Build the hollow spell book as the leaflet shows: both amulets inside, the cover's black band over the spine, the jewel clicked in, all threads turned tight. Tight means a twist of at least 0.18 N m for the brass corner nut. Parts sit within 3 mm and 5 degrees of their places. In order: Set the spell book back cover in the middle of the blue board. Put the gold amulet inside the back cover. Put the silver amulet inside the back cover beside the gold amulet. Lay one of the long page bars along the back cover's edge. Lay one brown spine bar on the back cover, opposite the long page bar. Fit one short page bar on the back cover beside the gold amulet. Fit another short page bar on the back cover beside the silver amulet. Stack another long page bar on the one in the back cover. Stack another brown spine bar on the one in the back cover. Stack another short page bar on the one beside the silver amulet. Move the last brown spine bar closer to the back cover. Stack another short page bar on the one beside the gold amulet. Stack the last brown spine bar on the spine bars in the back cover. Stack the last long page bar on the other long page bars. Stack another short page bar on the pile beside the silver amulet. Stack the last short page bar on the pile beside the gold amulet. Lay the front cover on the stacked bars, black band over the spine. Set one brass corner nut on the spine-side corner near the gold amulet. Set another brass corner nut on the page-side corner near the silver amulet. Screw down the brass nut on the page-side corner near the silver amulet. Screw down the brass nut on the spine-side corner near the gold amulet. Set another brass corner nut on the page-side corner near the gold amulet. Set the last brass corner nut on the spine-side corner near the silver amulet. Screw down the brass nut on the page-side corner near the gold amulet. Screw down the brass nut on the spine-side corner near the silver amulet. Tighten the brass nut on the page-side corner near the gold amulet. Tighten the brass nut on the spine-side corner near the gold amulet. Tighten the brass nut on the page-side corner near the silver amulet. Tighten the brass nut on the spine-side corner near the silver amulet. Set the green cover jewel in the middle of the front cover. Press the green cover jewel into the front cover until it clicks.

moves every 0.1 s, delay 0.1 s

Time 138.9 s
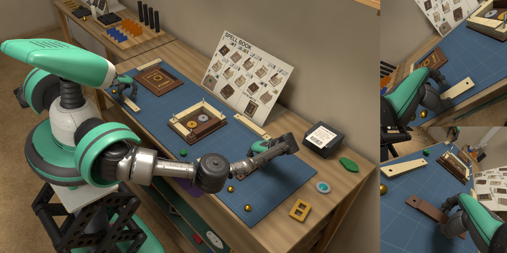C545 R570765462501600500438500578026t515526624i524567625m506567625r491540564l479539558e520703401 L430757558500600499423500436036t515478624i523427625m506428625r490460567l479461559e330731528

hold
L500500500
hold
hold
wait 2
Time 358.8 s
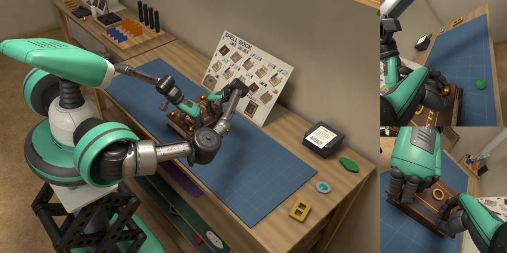C545 R530749520500600501431500572012t515533624i524560625m507561625r490540566l479539559e515703429 L504749499500600500401500512027t514474624i524432625m506432625r490459563l478461557e411708552

L501501500501450500500
L501502500501461500500
L501502500501474500500t501498500i500502500m500502500r500501503l501500502
L501502501500487501500t501496500i500505500m500505500
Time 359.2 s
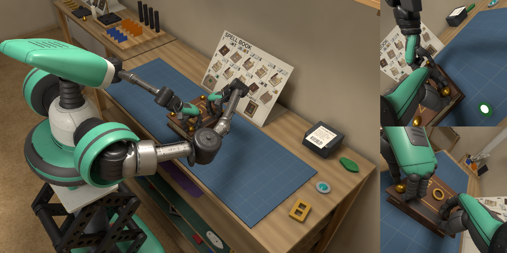C545 R530749520500600501431500572012t515534624i524561625m507561625r490540566l479539559e515703429 L505750499501600500413501451027t513474624i524432625m506432625r490459563l478461557e420710546

R500509500 L501502501500496501500
Rt500497500 Lt501500500i500506500m500505500
Li500506500m500505500
L501502501500501501500i499500500m500505500
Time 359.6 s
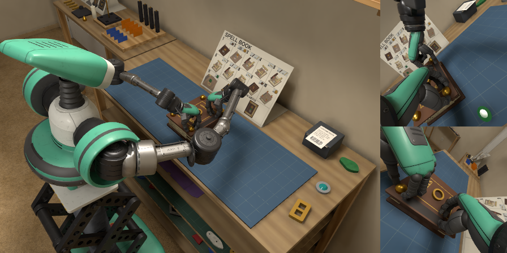C545 R530749520500600501431500572012t514534624i524560625m507561625r490540566l479539559e515703429 L505750499501600500417501445021t514473624i524437626m506437625r490460566l479461559e422711544

Rt501497501 Lm500505500
Rt501498501 Lt501487497i499507498m500504498r500500499
Lt503474492i498515495m500509495r500500497l500500497
Lt504464485i497520492m499515491
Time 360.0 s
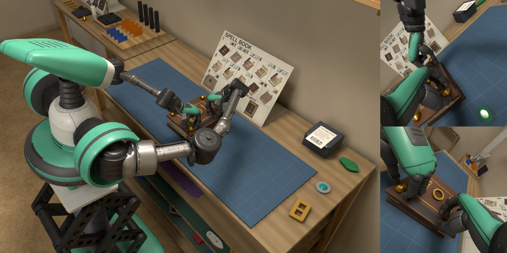C545 R530749520500600501431499572012t514533624i524560625m507560625r490540566l479539559e515704429 L505750499500600500416501445018t515473624i524438626m506440625r490460566l479461559e422711544

Rt501498501 Lt503469488i497517494m499513493r500500497
Ri500500501 Lt504467486i497518493m500514493r500500497l501500498
L501502500500502500500r500500497l501499498
L501502500500506500500i496518493r500500497l501499498
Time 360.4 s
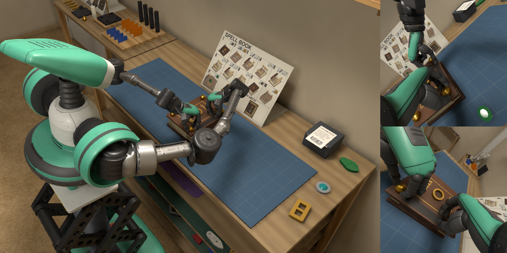C545 R530750520500600501431499572012t515533624i524560625m507561625r490540566l479539559e515704429 L505750499500600501416501445016t515471624i525439625m506441625r490460562l479460556e422711544

R501508499 L501502499500510501500m499514493r500500497l500500498
Rt502499501 L501502499500512501500
L501502499500513501500r500499497l500500498
Ri500502500 L501502500499513501500
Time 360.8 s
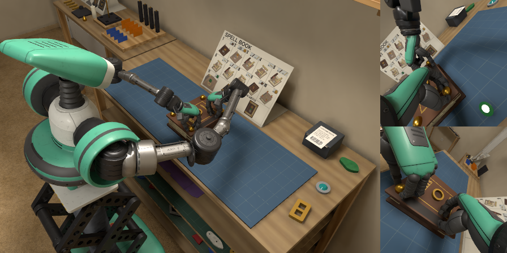C545 R530749520500600501431499572012t515533625i524559626m507561625r490540566l479539559e515704429 L505750499501600501409501458016t515470624i525439625m506441625r491460559l479460553e420711546

L501502500499513501500
L500502500499513501500r499499499l500499499e493496506
Rt501498500 L500502499500513501500
L500502499500513501500
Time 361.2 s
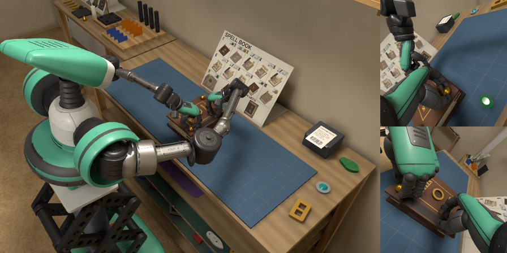C545 R530749520500600501431500572012t516534625i524561626m507561625r490540566l479539559e515703429 L505750499501600501403501475016t516470624i524438626m506441625r490459557l479459552e416710548

Rt500498500i500499500 L500502499499512501500t502468486r500498499l500499499
R500508499 L500502499499512501500
L500502500500513501500
L500502500500513501500
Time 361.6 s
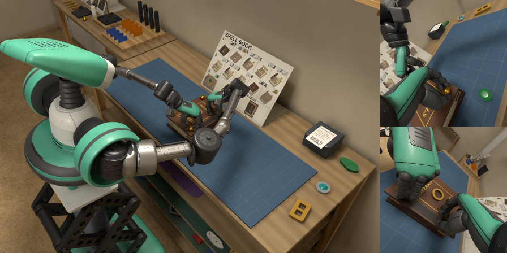C545 R530750520500600501431499572013t516533624i524560625m507561625r490540566l479539559e515704429 L505750499501600501400501492016t515470624i524438626m506441625r490457556l478458551e414709550

Rt499500500 L500502500500513501500
L500502500499513501500
Ri501501500 L500502500499513501500
L500502500500513501500
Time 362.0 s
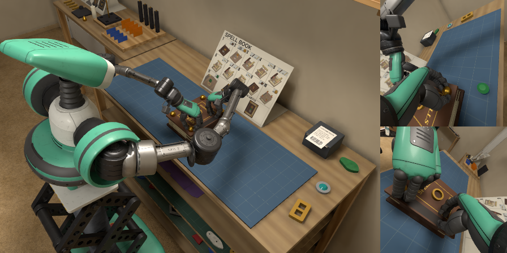C545 R530750520500600501431499572013t516533624i524560625m507561625r490540566l479539559e515704429 L505750499501600500401501511016t516470624i524438626m506441625r490457556l478458551e412709552

Rt498500500 L500502500500512501500
Ri500501500 L500502500500512501500
L500502500500512501500
L500502500500509501500
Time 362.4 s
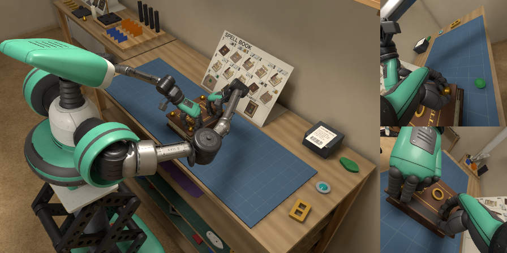C545 R530750520500600501431499572012t516533624i524560625m507561625r490540566l479539559e515704429 L505750499501600501404501528016t516470624i524438626m506441625r490457556l478458551e411709552

Rt497500500 L500502500500506501500
R501508500 L500502500500505501500
Rt497500501 L500502500500505501500
L500502501500505501500
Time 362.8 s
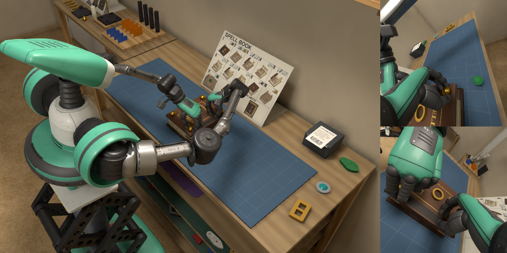C545 R530750520500600501431499572012t516534624i524560625m507561625r490540566l479539559e515704429 L505750499501600501407501536016t515470624i524438626m506441625r490457556l478458551e410709552

Rt497499501 L500502501500505501500e501496501
Rt499499500 L501502500500508501500t504469486i496518493m499516493
Rt501499500 L501501500500511501500
R500506499t502499500i500500501 L501501500500512501500t504473489i496517494m500513494
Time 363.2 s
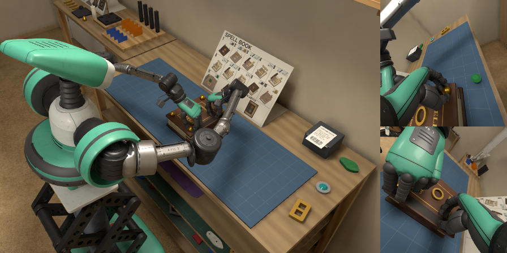C545 R530750520500600501431499572012t513534625i524560625m507560625r490540566l479539559e515704429 L505750499501600500410501543010t515466623i524441625m505443624r490457555l478458551e410708553

R500507499m499500501 L501501501500512501500t504469486i496519492m501514493
Rt503500500 L500501501500512501500m501513493
R501509498 L500502500500512501500t502468486
Rt504500500i500502501 L500502500500512501500
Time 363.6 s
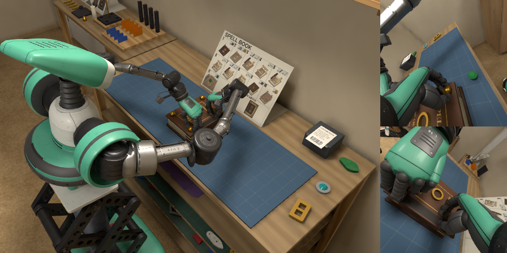C545 R530750520500600502431499572012t513533625i524559625m506560625r490540566l479539559e515704429 L505750499501600500420501560012t517468623i524439626m506443625r490457555l478458550e411708552

L500502499500513501500
R501509499m501501500 L499501499500513501500
Rt503500500i500503500 L498501499501513501500
L498501499501512501500t508469486m499510494
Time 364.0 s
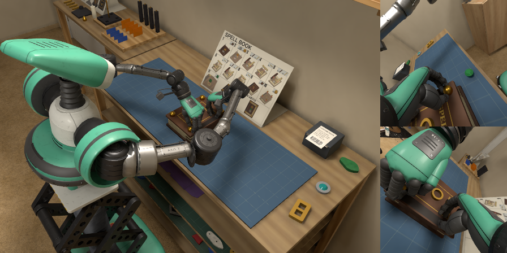C545 R530750520500600502431499572012t515533624i524559626m506560626r490540566l479539559e515704429 L505750499502600499431502572010t512467623i524438626m507446624r490457555l478458550e413709551

R501508499 L499501499501512501500
L499501499501513501500
L499501499500513501500t505480490i497519493m499507497
Rt498499500i500500501 L499499500500512500500t503491496
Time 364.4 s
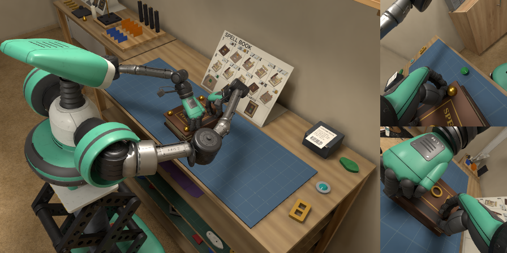C545 R530750520500600501431499572011t518535624i524561625m507560625r490540566l479539559e515704429 L505750499501600500447501585000t516443614i522452621m505455619r490457555l478458550e416710549

Ri500499500 L500499501500512500500t503494498
Rt497499500 L500499500500512500500t500519511i503487505m502492507r500503511l501503509
Rt498499501 Lt500520512
Lt500517510
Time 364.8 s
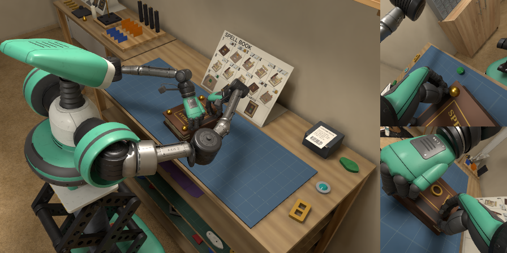C545 R530750520500600501431499572011t515534624i524560625m507560625r490540566l479539559e515704429 L505750499501600500462501592000t515444617i522453622m505455621r490459561l479460555e419710547

R500508499m499501501 Lt500505502i500499501m500498501r500500502l500500502
R500509499 Lt501486493i497510497m499507496r500500497l500499498
Lt504472485i496517493m498514492l500500497
Ri500502501 Lt505473484i496516493m498513492r500500497
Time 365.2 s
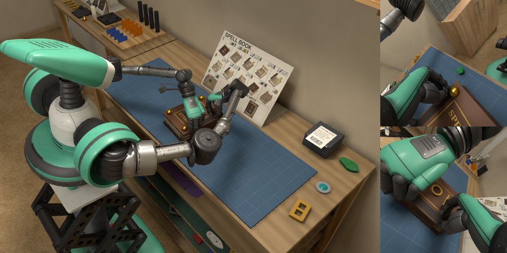C545 R530750520500600501431499572011t514534624i523559625m506560625r490540566l479539559e515704429 L505750499501600500462501593000t515454622i524446625m506451624r490460565l479461559e419710547

Rt501498500m501501500 Lt505475485i497515493m498511493r500500497l500500498
Lt504476485m497511493r500500497l501499498
Ri501502501 Lt502483489i499512495m496508495r500500497l501499498
Ri501503501 Lt501487491i496508496m496506496l500500499
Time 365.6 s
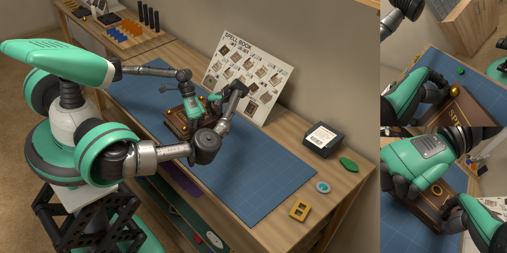C545 R530750520500600501431499572011t514534624i523559625m507561625r490540566l479539559e515704429 L505750499501600500462501592000t518451621i526448624m508452624r490460561l479460555e419710547

L500501501500499500500t500502498i498499499m498494501r500500502l501500501
Rt501498501 L501501501500498500500t500525505i500487502m501478506r500500504l500500502
Ri501504501m500499500 L501501501500498500500t500532506i502481503m500475506l500500502
L501501500500498500500m500480503l500500502
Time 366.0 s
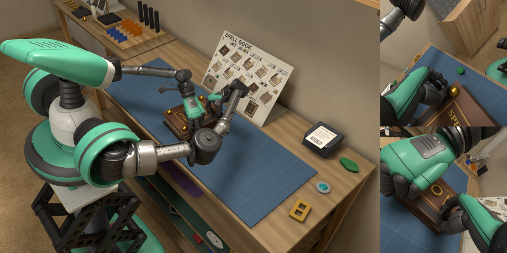C545 R530750520500600501431499572011t515534624i524559625m507561625r490540566l479539559e515704429 L505750499502600500460501592001t516458620i525443625m504443625r490460563l479460556e419710547

Rt501497501 Li499490501m501491500r500500502l500500502
L501500501500498500500i498497499r500500502
Rt501496501 L501500501500497500500t500502501i498500499m502500499l500500502
Ri500504501 L501499501500493500500t499501502
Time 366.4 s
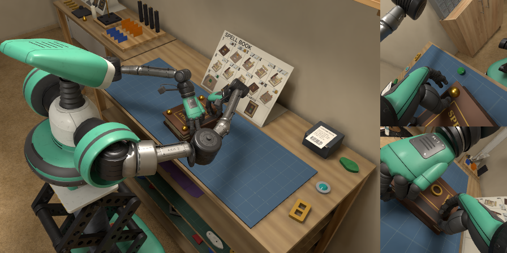C545 R530750520500600501431499572010t515535624i524560625m507560625r490540566l479539559e515704429 L505750499502600500458501591033t515477623i525429626m505429626r490460565l479460558e418710547

L501498501499485500500t499499502i500501500l500501501
Rt501495501 L501498501499477500500
L500497501500472500500t500498500
L501496500500470500500m500501500
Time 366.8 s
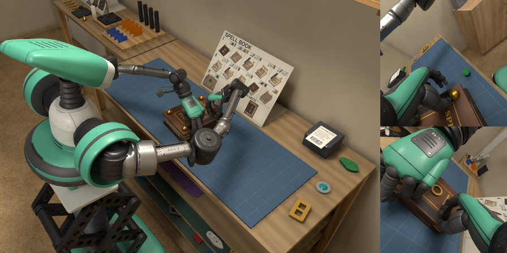C545 R530750520500600501431499572011t515534624i523560625m507560625r490540566l479539559e515704429 L505749499501600500436501577032t514477625i524430626m506430625r490460566l479461559e415710550

L501496500499470500500i499501500
Rt502495502 L501496500499470500500t502498500e494492505
Ri501505502 L501497499500469500500t504498500
L500497498500469500500t505498500
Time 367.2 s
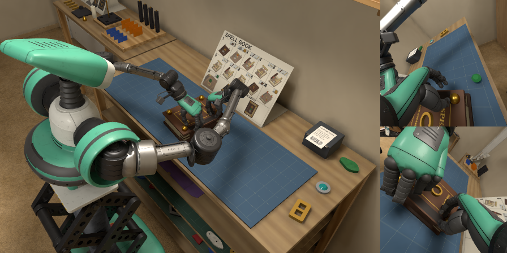C545 R530750520500600501431499572011t515534624i523560625m507560625r490540566l479539559e515704429 L505747499501600500409501542031t511477624i523431626m506431625r490460566l479461559e411708553

L500497498499469500500t507498500
Rt501494501 L500496497499469501500t510498500
R500509498 L501496496499469501500t513499500
R501508498 L501497495500469501500t514499500e518498490
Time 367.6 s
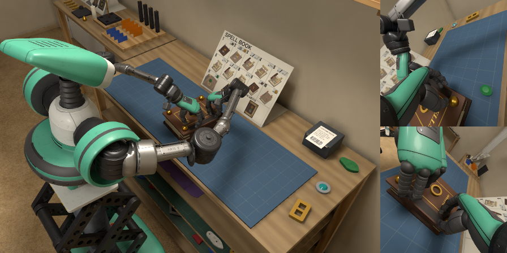C545 R530750520500600501431499572011t515534624i524559626m507560625r490540566l479539559e515704429 L505745500501600500400501497028t508474623i523431626m506431625r490460566l479461559e412707552

Ri501506501 L501499497500470501500t510501501e519498489
L501497500500473500500t500501501
L501498501500477500500t495502501
R500509499t500494502 L501498501501483501500
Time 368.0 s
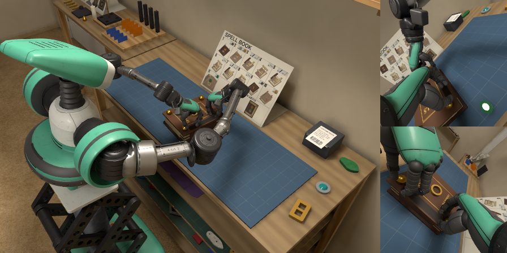C545 R530749520500600501431499572012t516534624i524561626m507560625r490540566l479539559e515704429 L505744499501600500408501461029t521474624i523431626m506431625r490460566l479461559e419707548

L501499500501489501500
L501500500500494500500
hold
Rt499494501i500502500
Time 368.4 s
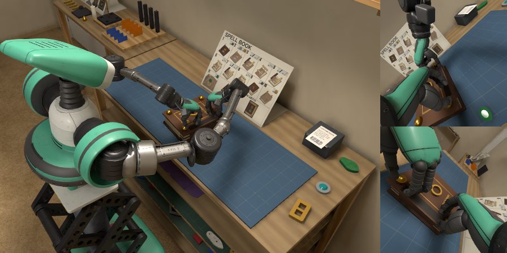C545 R530749520500600501431499572013t516534625i524562626m507560625r490540566l479539559e515704429 L505744499501600500417501444030t516476625i523431626m506431625r490460566l479461559e423707545

hold
Ri500501500
hold
Ri500499500
Rt499495501
Ri500498500
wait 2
Rt499496500i500498500 L500495500
Rt499497500 L497490501500500501500
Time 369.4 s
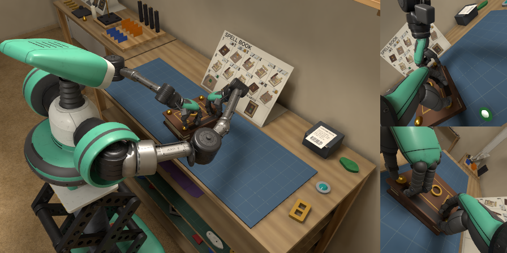C545 R530749520500600501431499572014t515532625i524562626m507560625r490540566l479539559e515704429 L505744499501600501417501444030t516476625i523431626m506431625r490460566l479461559e423707545

Rt498497500 L488493501
Rt498498500i499498499 L481499502499500501500
Rt498499500 L485506502
L493508501e495500504
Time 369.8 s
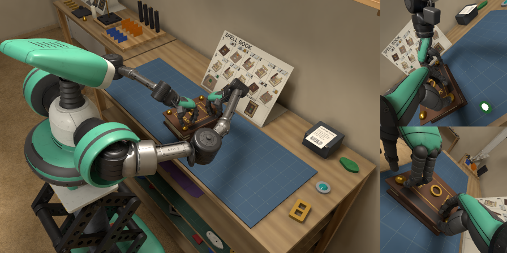C545 R530749520500600501431499572015t515531624i524561626m507560625r490540566l479539559e515704429 L500741499500600500417500444030t516476625i523431626m506431625r490460566l479461559e421706547

Rt499500501i500499500 L499507500
hold
hold
Rt499499501
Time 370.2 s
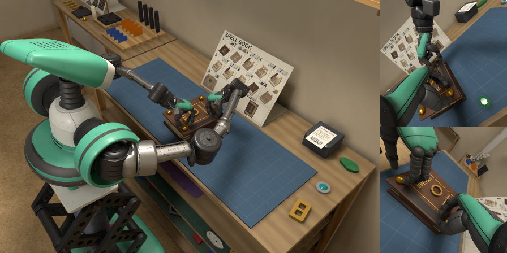C545 R530749520500600501431499572012t515533624i523560625m507560625r490540566l479539559e515704429 L498744499500600500417500444030t516476625i523431626m506431625r490460566l479461559e419707548

Rt500499501i500501500
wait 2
L501503501
R500509499t500498501 L501507502
L501510502
